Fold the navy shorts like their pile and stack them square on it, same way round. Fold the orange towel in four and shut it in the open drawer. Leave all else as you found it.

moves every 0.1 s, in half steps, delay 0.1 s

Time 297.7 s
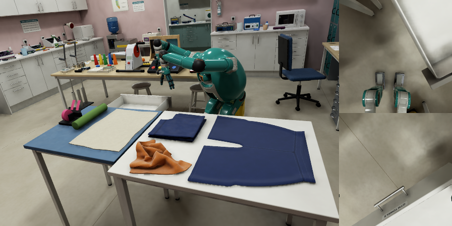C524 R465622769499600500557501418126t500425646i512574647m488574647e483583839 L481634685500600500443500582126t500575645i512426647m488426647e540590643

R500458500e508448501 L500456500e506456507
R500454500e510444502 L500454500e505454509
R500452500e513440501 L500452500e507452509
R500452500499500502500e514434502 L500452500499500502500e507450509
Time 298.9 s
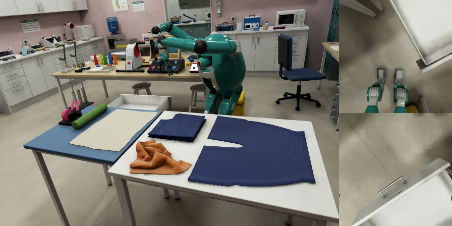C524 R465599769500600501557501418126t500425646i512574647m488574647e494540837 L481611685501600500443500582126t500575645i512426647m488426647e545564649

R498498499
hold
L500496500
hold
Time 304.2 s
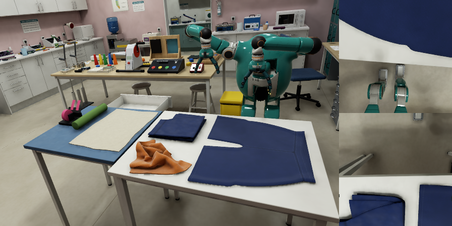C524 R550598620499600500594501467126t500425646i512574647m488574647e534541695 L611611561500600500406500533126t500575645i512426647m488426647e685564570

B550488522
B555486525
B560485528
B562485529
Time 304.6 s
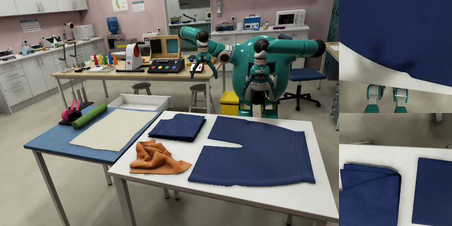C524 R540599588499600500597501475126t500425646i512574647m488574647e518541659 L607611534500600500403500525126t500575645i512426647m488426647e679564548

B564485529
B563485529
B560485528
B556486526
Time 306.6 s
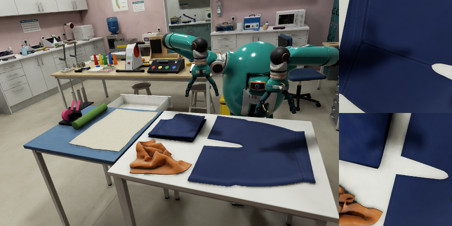C524 R530599523499600500600501491126t500425646i512574647m488574647e497541590 L605611481500600500400500509126t500575645i512426647m488426647e674564507

R487498494496492498500
R482498492494490498500e494508508
R474498489494488498500e493508510
R469496486493484497500e489516510
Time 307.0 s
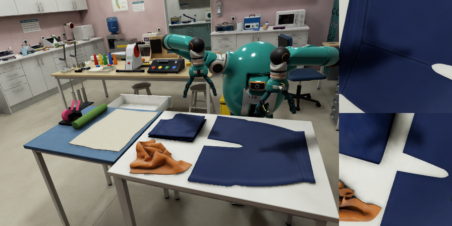C524 R526598521501600496600499498126t500425646i512574647m488574647e496543591 L605611481500600500400500509126t500575645i512426647m488426647e674564507

R464498487491480496500e486520513
R459502484490476498500e484526513
R458504482490472498500e485526509
R455508478490470498500e483532508
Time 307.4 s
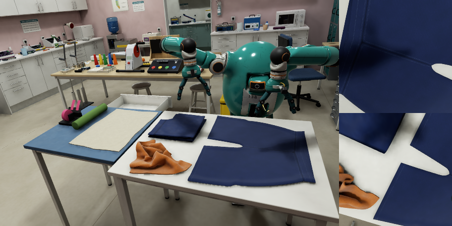C524 R518599518505599490599497517126t500425646i512574647m488574647e492548594 L605611481500600500400500509126t500575645i512426647m488426647e674564507

R455510478487466499500e485536504
R454516476487462499500e481540503
R457520473487460501500e482544497
R461528470486456503500
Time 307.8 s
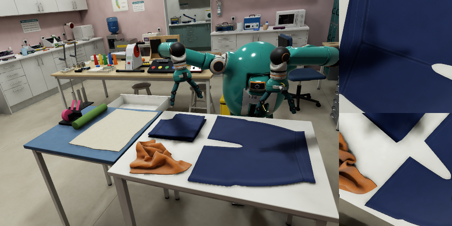C524 R509601513510598484592497540126t500425646i512574647m488574647e489554594 L605611481500600500400500509126t500575645i512426647m488426647e674564507

R467530466486450503500e487544486
R469538465489448504500e489548476
R478538460489446506500e492546468
R487542455488444508500e496540463
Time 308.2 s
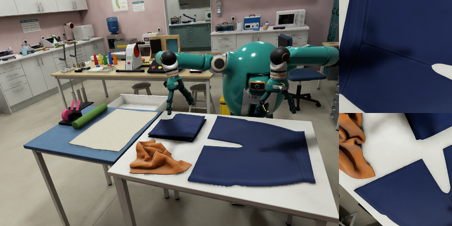C524 R502610504516597480566505575126t500425646i512574647m488574647e486568589 L605611481500600500400500509126t500575645i512426647m488426647e674564507

R495542452487440510500e500536461
R503540449488438512500e504532456
R508536447487436514500e508524447
R515536445489436515500e511524444
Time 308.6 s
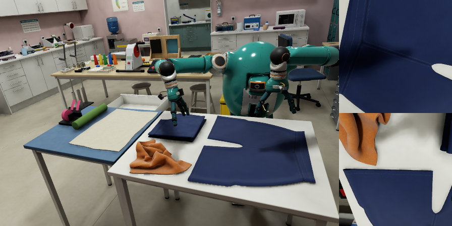C524 R503619493517596480523516596126t500425646i512574647m488574647e487575578 L605611481500600500400500509126t500575645i512426647m488426647e674564507

R521534446490436518500e515518441
R524528445491436520500e518510443
R526518446491436520500e522502444
R527514448493438521500e524498445
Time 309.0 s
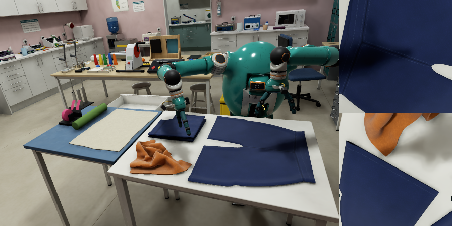C524 R508625481514597482472521594126t500425646i512574647m488574647e491578565 L605611481500600500400500509126t500575645i512426647m488426647e674564507

R528510451493440521500e524494449
R526508455495444522500e525492452
R523498458495448522500e526486455
R521496461495452522500e525486463
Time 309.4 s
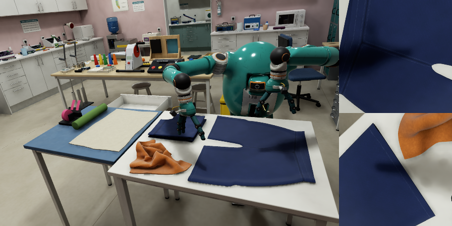C524 R513626470505598483432516572126t500425646i512574647m488574647e497576554 L605611481500600500400500509126t500575645i512426647m488426647e674564507

R520494465496456520500e523486466
R515490470498462519500e523486466
R513492475499468517500e520486474
R510488478498474514500e517484481
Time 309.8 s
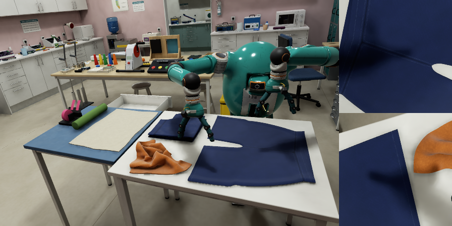C524 R517624464497598482412506548126t500425646i512574647m488574647e502573547 L605611481500600500400500509126t500575645i512426647m488426647e674564507

R507490483500480511500e514490482
R505496489500484509500e510494487
R503498493500490504500e507492494
R502494496e503494499
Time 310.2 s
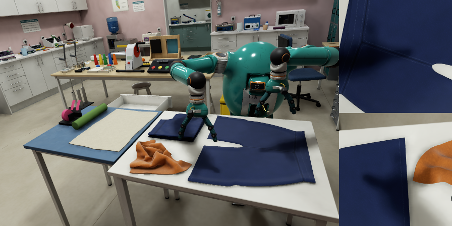C524 R518623461493598481407500536126t500425646i512574647m488574647e505571545 L605611481500600500400500509126t500575645i512426647m488426647e674564507

hold
R500502500500500500500
hold
R500500500
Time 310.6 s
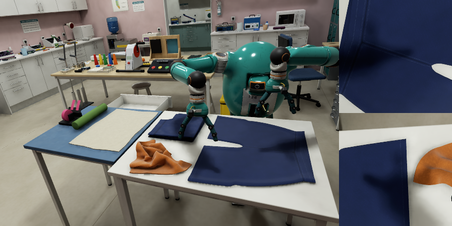C524 R518622460493598481407500536126t500425646i512574647m488574647e505571544 L605611481500600500400500509126t500575645i512426647m488426647e674564507

hold
hold
R500502500
hold
hold
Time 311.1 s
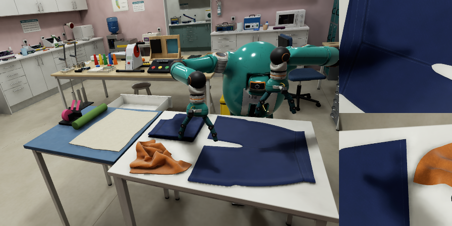C524 R518623460493598481407500536126t500425646i512574647m488574647e505571545 L605611481500600500400500509126t500575645i512426647m488426647e674564507

R499502497t500501500i500499500m500499500 L504502486497502501500t500498500i500502500m500502500
R498502495t500505502i500496501m500496501 L508504471497504501500t500495502i500504502m500504502
R498504490t500503500i500497500m500497500 L512508457496506500500t500497500i500503500m500503500
R497506486t500508503i500494502m500494502 L514512447493506501500t500492503i500506502m500506502
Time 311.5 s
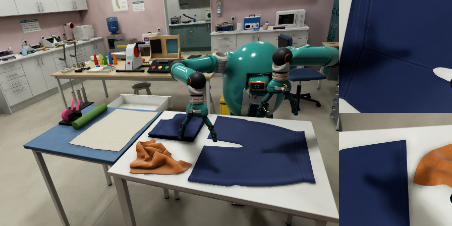C524 R518623460493598481407500536126t500427646i512572647m488572647e505571544 L606612477500600499401500511126t500572646i512428647m488428647e674564507

R496510485t500519504i500486504m500486504 L517514442492508503500t500481505i500515504m500515504
R496510485t500502499i500497499m500497499 L517514440492508503500t500498499i500503499m500503499
R496510485 L517516440490508502500
R498512484t500497496i500500497m500500497 L516518444490508502500t500504496i500499497m500499497
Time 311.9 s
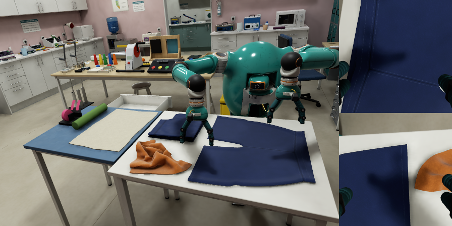C524 R517625456493598481407500536111t500435647i512564648m488564648e508573541 L610615462498600492402499518111t500564648i512436648m488436648e674566507

R498512484502500501500t500502500i500501500m500501500 L513520449490508502500t500498499i500499499m500499499
R496512485t500513502i500490502m500490502 L514520454490508502500t500487502i500509502m500509502
R496514485500500500500t500503499i500496499m500496499 L512520457490510502500t500496499i500504499m500504499
R495514487t500505499i500493499m500493499 L510522461492510503500t500494499i500507499m500507499
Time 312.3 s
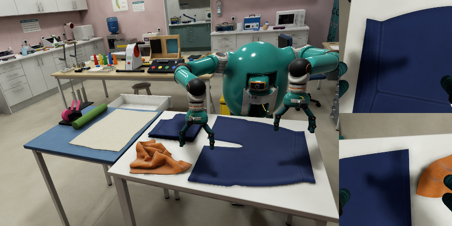C524 R516628453492598482407500536103t500441648i512561648m488561648e510574538 L613619453496599487403499524103t500559647i512439648m488439648e674568506

R497514488t500504499 L508524466492508503500t500496499
R497516488t500507501i500496501m500496501 L509524469493506501500t500494501i500504501m500504501
R497518486t500498500i500498500m500498500 L508524471496504500500t500503500i500502500m500502500
R497518486t500504499i500492500m500492500 L507526475497504501500t500496499i500509500m500509500
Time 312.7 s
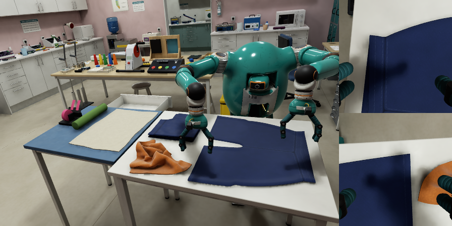C524 R515631450493598482407500536092t500446647i512555647m488555647e514576535 L615625444493598482404499530093t500555647i512445647m488445647e674572506

R497518488t500507499i500491499m500491499 L506528476497504501500t500492499i500509499m500509499
R496520489t500507500i500496500m500496500 L507530475t500492500i500505500m500505500
R496522489t500499500i500499500m500499500 L506532476498504499500t500501500i500502500m500502500
R498522488t500504500i500495500m500495500 L504534480498504499500t500496500i500505500m500505500
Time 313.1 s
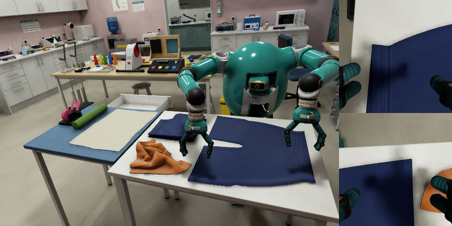C524 R515636447493598482407500536081t500450646i512549647m488549647e517579533 L617632439492598481405499532080t500549646i512452647m488452647e671576506

R498522488t500507500i500490500m500490500 L505534483498504499500t500493500i500505500m500505500
R498524488t500510500i500489500m500489500 L505536485497504501500t500490500i500508500m500508500
R498522490t500509500i500495500m500495500 L504536486497504501500t500491500i500505500m500505500
R498520490i500495500m500495500 L501534492t500493500i500505500m500505500
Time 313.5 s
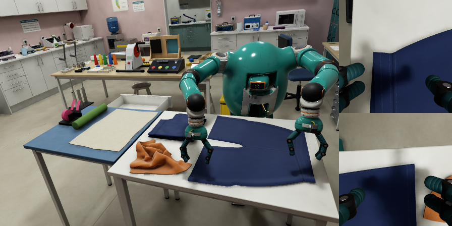C524 R514641445493598482407500536064t500458646i512539647m488539647e520581530 L618639436492598480406499535065t500541646i512459647m488459647e669580506

R499518493i500495500m500495500 L500526496498502499500t500496500i500505500m500505500
R500514496t500502499i500498499m500498499 L501518498t500497500i500505500m500505500
R499506497t500512498i500491499m500491499 L503510499t500496499i500503500m500503500
Rt500503500i500499500m500499500 Lt500488498i500508499m500508499
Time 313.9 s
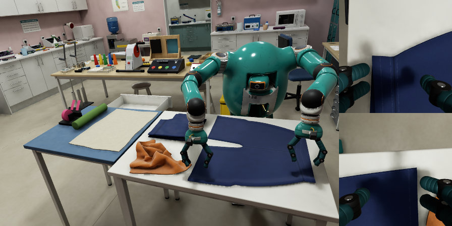C524 R514644444492598482407499536054t500464645i512535646m488535646e522583529 L618644435492598479407500536056t500536646i512464647m488464647e668583507

Rt500507499i500494500m500494500 L500500500t500499500i500502500m500502500
Rt500496500i500502500m500502500 Lt500502500
R500500500t500497500
hold
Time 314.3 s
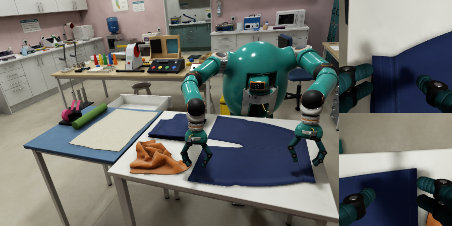C524 R514644444492598482407500536050t500466645i512533646m488533646e522583529 L618644435492597479407500536051t500534645i512466647m488466647e668583507

hold
R500498500
hold
hold
hold
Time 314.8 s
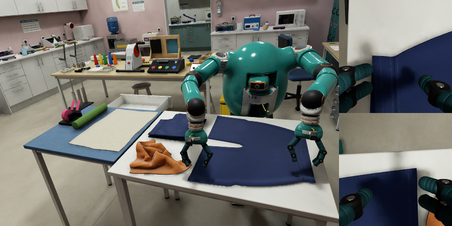C524 R514643444492598482407500536052t500465645i512534646m488534646e522583529 L618644435492597479407500536052t500535645i512466647m488466647e668583507

R501510498 L498510499
R501522498502500501500 L498520499499500497500
R503536499504500502500 L498534499
R503542497504500502500 L496540498500502496500
R501544498 L496544498500500496500
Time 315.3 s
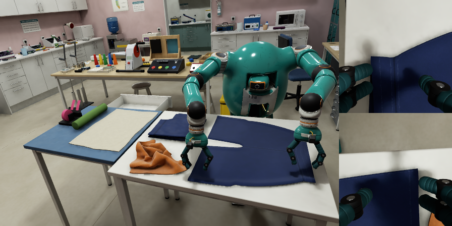C524 R514649443492598484407498536052t500465645i512534646m488534646e526586527 L618649435493598479407501536052t500535645i512466647m488466647e665586507

R503542499501502503500 L496542500500500496500
R503536499503502503500 L497534501
R501526498 L498524499499500497500
R501512498 L501514498
